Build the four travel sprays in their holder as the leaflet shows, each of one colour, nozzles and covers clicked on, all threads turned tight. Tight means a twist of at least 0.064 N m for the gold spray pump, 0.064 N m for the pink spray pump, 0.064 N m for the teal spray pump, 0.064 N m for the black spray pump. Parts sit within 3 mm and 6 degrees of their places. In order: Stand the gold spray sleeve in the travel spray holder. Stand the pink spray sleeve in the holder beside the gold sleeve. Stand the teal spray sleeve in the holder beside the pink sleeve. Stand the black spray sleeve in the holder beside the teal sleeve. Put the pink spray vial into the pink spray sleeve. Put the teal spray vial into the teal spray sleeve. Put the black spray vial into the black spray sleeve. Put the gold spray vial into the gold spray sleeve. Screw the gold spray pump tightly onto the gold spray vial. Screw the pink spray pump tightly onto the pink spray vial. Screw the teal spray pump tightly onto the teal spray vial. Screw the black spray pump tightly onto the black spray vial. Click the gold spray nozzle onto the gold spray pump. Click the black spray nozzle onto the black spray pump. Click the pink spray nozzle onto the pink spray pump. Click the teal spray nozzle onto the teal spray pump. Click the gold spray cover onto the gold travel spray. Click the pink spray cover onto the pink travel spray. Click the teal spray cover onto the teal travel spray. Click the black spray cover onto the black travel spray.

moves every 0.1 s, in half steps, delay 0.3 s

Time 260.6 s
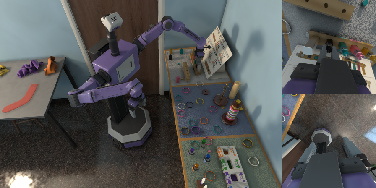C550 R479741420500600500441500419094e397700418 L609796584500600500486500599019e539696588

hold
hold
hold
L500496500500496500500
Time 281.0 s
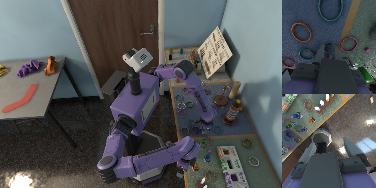C550 R536741332500600500454500411094e454700318 L589811416500600500502500400031e549689450

L505524498
L503512499
hold
L499502502
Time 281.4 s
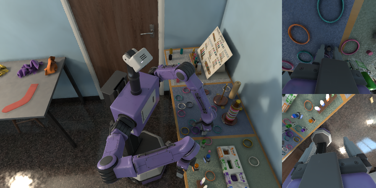C550 R536741332500600500454500411094e454700318 L589815416500600500502500400031e551692449

L499500502500500500469
hold
L500500500
hold
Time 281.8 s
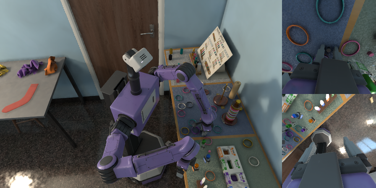C550 R536741332500600500454500411094e454700318 L589816416500600500502500400030e552693448

L500496500
L500478500
L500452500
L499416502
L499386506
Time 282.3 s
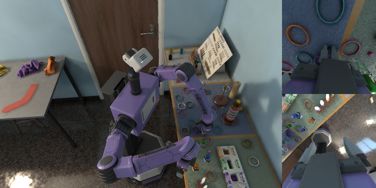C550 R536741332500600500454500411094e454700318 L590816416500600500502500400014e552693448

L503368530
L507364561
L511376603
L515394636
